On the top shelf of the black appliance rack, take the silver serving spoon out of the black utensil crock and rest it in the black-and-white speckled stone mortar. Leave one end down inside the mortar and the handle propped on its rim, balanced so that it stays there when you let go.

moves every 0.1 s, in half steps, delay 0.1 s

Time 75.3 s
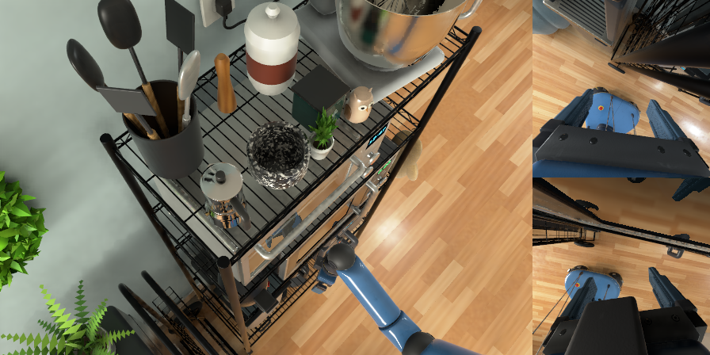C565 R540864339488599502540503592094e598824279 L480864240495599515544489589094e539831181

hold
R500498500
R500492500e500492500 Le502492498
R500484500e500484500 L500500500e504484496
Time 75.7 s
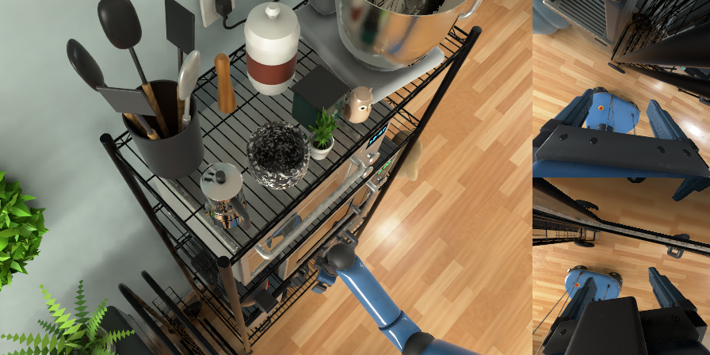C565 R540863339488599502540503592094e598824279 L480864240495599515544489589094e539831181

R500478500e500478500 Le507478495
R502472500e500472500 Le507472495
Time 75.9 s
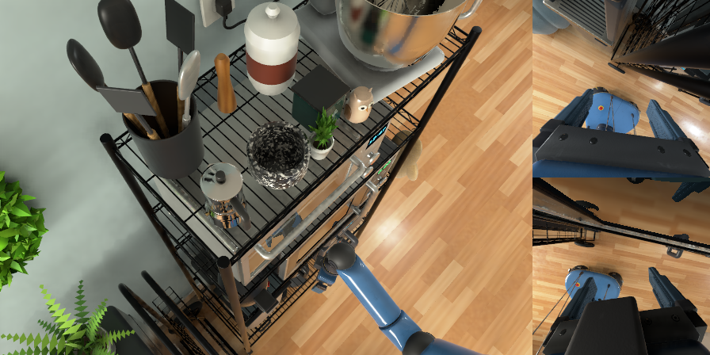C565 R540862339488599502540503592094e598822279 L480864240495599515544489589094e540829180

R502466500e500466500 Le507466493
R500464500e500464500 Le507464493
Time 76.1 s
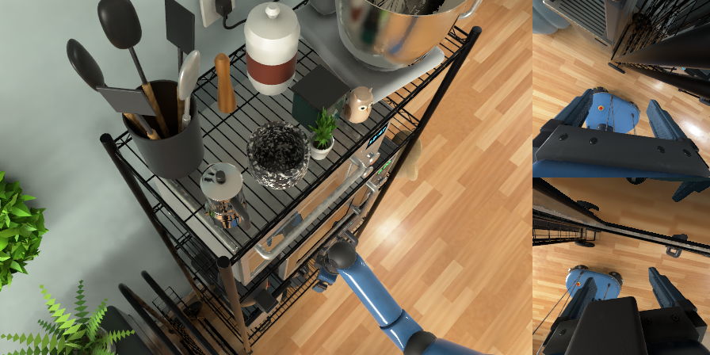C565 R540859339488599502540503592094e598819279 L480864240495599515544489589094e540826180

R500464500e500462500 Le507462493
R500462500e500460500 Le507460495
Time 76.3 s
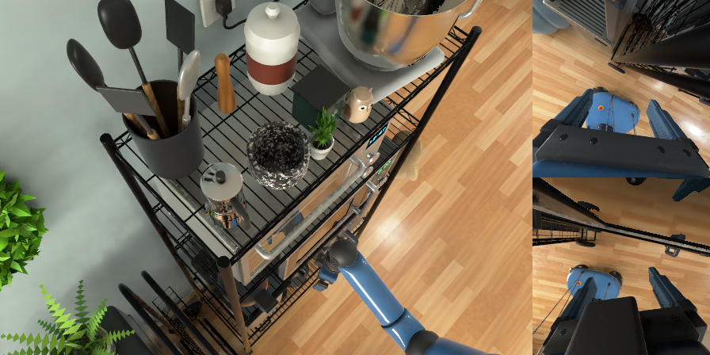C565 R540854339488599502540503592094e598815279 L480864240495599514544489589094e541822179

R500462498e500462500 Le505462494
R500464498e500464500 Le504464496
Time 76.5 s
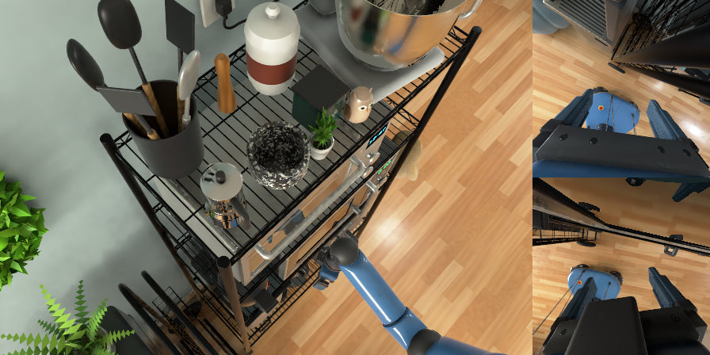C565 R540850339488599502540503592094e598810279 L480864240495599514544489589094e542818179

R500468500e500468500 Le504468496
R500472500e500472500 Le502472498
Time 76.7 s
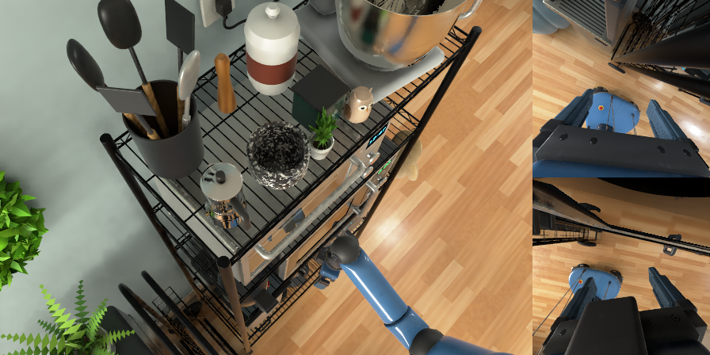C565 R540846339488599502540503592094e598806279 L480864240495599515545489589094e542814178

R500478500e500478500 L500498500e502478498
R500484500e500486500 Le502486498
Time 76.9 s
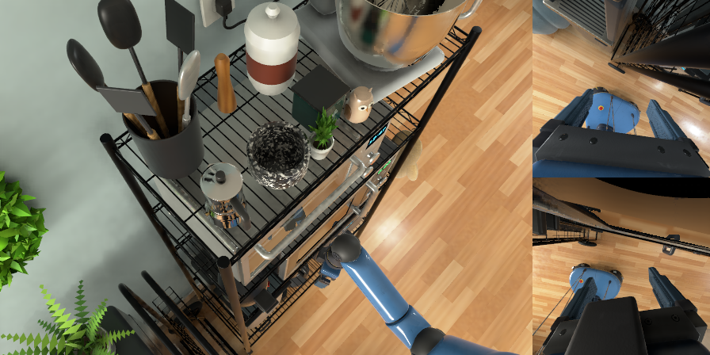C565 R540844339488599502540503592094e598803279 L480864240495599515545489589094e542811178

R500492500e500492500
hold
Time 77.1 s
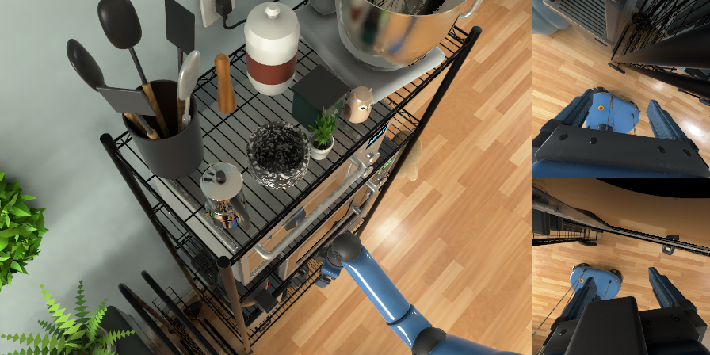C565 R540841339488599502540503592094e598801279 L480864240495599515545489589094e542809178

hold
R500494500502500500464
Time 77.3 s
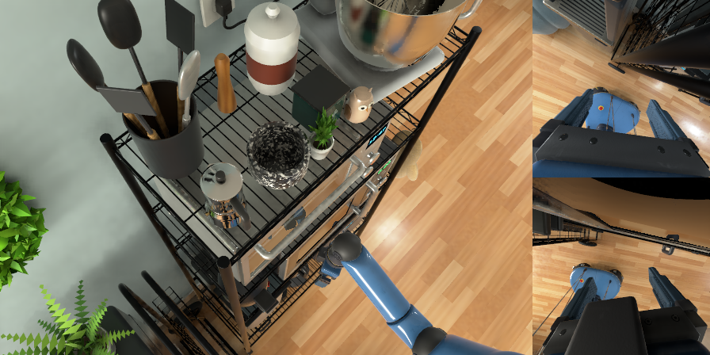C565 R540841339488599502540503592094e598801279 L480864240495599515545489589094e542808178

R492472495506502505500
R485448486511502509500
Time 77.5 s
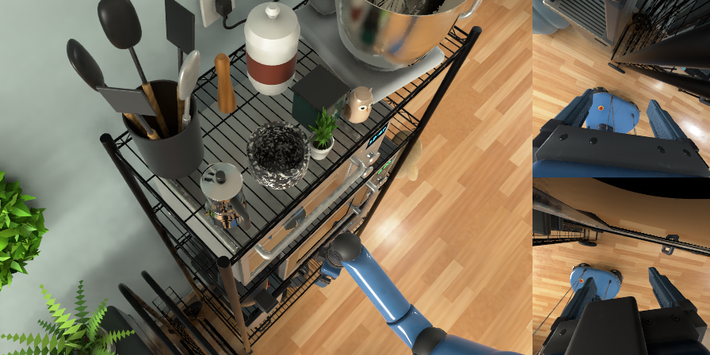C565 R540841339488599503540502592094e598801279 L480864240495599515545489589094e543808178

R478424480519502514500
R472406475522504518500
